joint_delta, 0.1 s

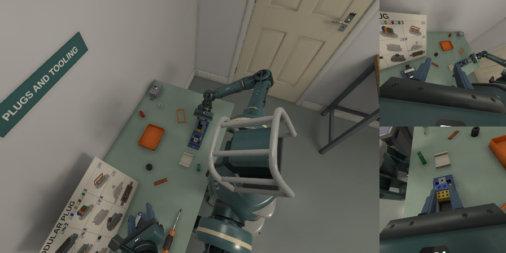R joints 67 98 -99 115 -38 56 -104, 283 -302 68, 3 81 -59, 100 -4 -1, 29. L joints 44 80 11 129 -59 81 27, 323 238 417, 51 -64 -58, -59 -75 31, 55. Torso joints 383. Base. Camera 162 270 1096, 15 -48 -86, -95 -32 2

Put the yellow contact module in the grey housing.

R496493496493501498491471 L501501498500500499500500 B500500500
